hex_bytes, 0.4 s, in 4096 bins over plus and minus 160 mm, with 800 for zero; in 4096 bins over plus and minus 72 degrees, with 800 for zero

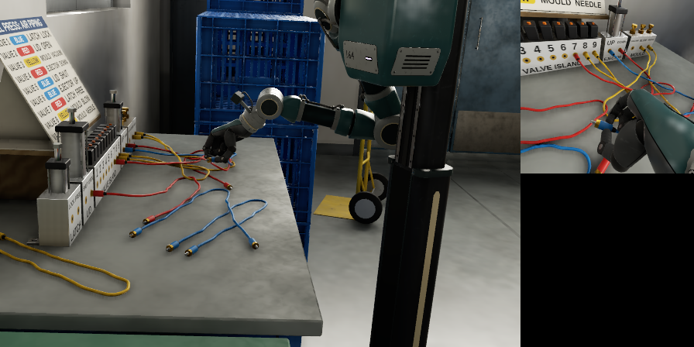R -104 430 1540, -30 90 -33, -73 1 69, 1, tips 18 35 106, 19 57 108, 7 45 63, -11 43 55, -22 41 51. Base. Camera 492, 1 28 96, 100 -5 0

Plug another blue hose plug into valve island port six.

89D87F8467527E58BEFEC8097E48197FE81280E800800800800800800800800800800800800
